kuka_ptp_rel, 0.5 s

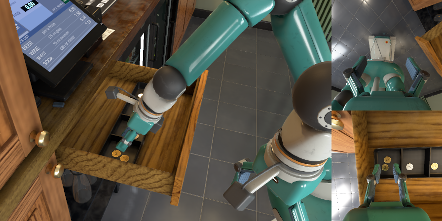R joints 21 19 111 -61 30 69, 488 -445 74, 30 -30 -91, -70 -72 0, 33. L joints -43 38 73 -14 83 47, 433 -73 244, 0 0 -100, 0 -100 0, 96. Torso joints 485. Camera 715 33 650, -44 -61 -66, -85 52 9

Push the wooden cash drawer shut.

R: PTP_REL {A1 -9.36, A2 -12.04, A3 8.56, A4 17.31, A5 12.44, A6 -7.69}
